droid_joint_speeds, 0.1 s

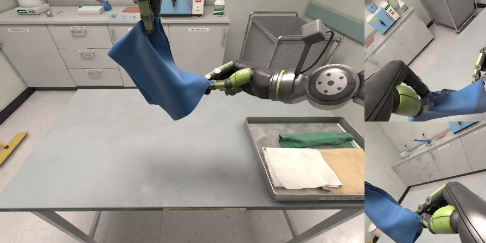R joints 139 54 -139 125 151 4 35, 450 -56 1119, -4 93 -37, 100 5 2, 0, tips 16 50 122, 27 50 125, 5 39 121, -10 43 56, -22 42 51. L joints 129 27 -81 89 97 -90 52, 458 53 1249, -1 -4 -100, -97 26 0, 0, tips 13 -36 125, 17 -51 125, 6 -50 126, -10 -43 56, -22 -42 51. Torso joints 371. Base. Head 0 44. Camera 104 -1 1343, 72 0 -70, 0 -100 0

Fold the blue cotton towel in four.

[0.66, -0.06, -0.25, -0.24, 0.03, -0.68, 0.10, 1.00, 0.000, 0.000, 0.000, 0.000, 0.000, 0.000, 0.000, 0.000, 0.000, 0.000, 0.000, 0.000, 0.000, 0.000, 0.000, -0.03, 0.07, 0.05, 0.07, 0.02, 0.07, 0.07, 1.00, 0.000, 0.000, 0.000, 0.000, 0.000, 0.000, 0.000, 0.000, 0.000, 0.000, 0.000, 0.000, 0.000, 0.000, 0.000, 0.000, 0.000, 0.000, 0.00, 0.00, 0.00]
